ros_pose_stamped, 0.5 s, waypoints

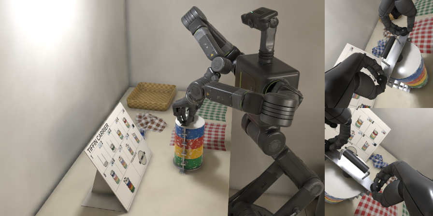R 314 -29 262, 0 0 -100, 90 -43 0, 17, tips 14 30 124, 24 63 125, 5 61 125, -10 43 56, -22 42 51. L 402 108 264, 1 -1 -100, -35 94 -1, 16, tips 14 -31 124, 24 -62 125, 5 -62 125, -10 -43 56, -22 -42 51. Base. Camera 793 1328 954, -21 -87 -44, -97 23 0
right_pose: {position: {x: 0.3139, y: -0.0294, z: 0.2625}, orientation: {x: 0.845, y: 0.535, z: 0.001, w: 0.002}}
right_gripper: {position: 0.0173}
right_thumb: {thumb_x: 0.0138, thumb_y: 0.0299, thumb_z: 0.1242}
right_index: {index_x: 0.0237, index_y: 0.0634, index_z: 0.1250}
right_middle: {middle_x: 0.0053, middle_y: 0.0610, middle_z: 0.1254}
right_ring: {ring_x: -0.0099, ring_y: 0.0431, ring_z: 0.0562}
right_little: {little_x: -0.0217, little_y: 0.0417, little_z: 0.0511}
left_pose: {position: {x: 0.4020, y: 0.1083, z: 0.2637}, orientation: {x: -0.178, y: 0.984, z: -0.006, w: 0.006}}
left_gripper: {position: 0.0163}
left_thumb: {thumb_x: 0.0140, thumb_y: -0.0307, thumb_z: 0.1237}
left_index: {index_x: 0.0239, index_y: -0.0620, index_z: 0.1247}
left_middle: {middle_x: 0.0053, middle_y: -0.0619, middle_z: 0.1249}
left_ring: {ring_x: -0.0100, ring_y: -0.0427, ring_z: 0.0560}
left_little: {little_x: -0.0218, little_y: -0.0417, little_z: 0.0510}
base: {forward: 0.0000, left: 0.0000, turn_left: 0.000}

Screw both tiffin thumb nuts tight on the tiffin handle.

right_pose: {position: {x: 0.3143, y: -0.0288, z: 0.2625}, orientation: {x: 0.847, y: 0.532, z: 0.001, w: 0.000}}
right_gripper: {position: 0.0313}
right_thumb: {thumb_x: 0.0143, thumb_y: 0.0235, thumb_z: 0.1243}
right_index: {index_x: 0.0238, index_y: 0.0705, index_z: 0.1251}
right_middle: {middle_x: 0.0053, middle_y: 0.0704, middle_z: 0.1251}
right_ring: {ring_x: -0.0099, ring_y: 0.0406, ring_z: 0.0597}
right_little: {little_x: -0.0212, little_y: 0.0402, little_z: 0.0541}
left_pose: {position: {x: 0.4012, y: 0.1083, z: 0.2643}, orientation: {x: -0.176, y: 0.984, z: -0.006, w: 0.004}}
left_gripper: {position: 0.0014}
left_thumb: {thumb_x: 0.0130, thumb_y: -0.0461, thumb_z: 0.1186}
left_index: {index_x: 0.0215, index_y: -0.0491, index_z: 0.1199}
left_middle: {middle_x: 0.0059, middle_y: -0.0550, middle_z: 0.1217}
left_ring: {ring_x: -0.0101, ring_y: -0.0429, ring_z: 0.0558}
left_little: {little_x: -0.0214, little_y: -0.0417, little_z: 0.0509}
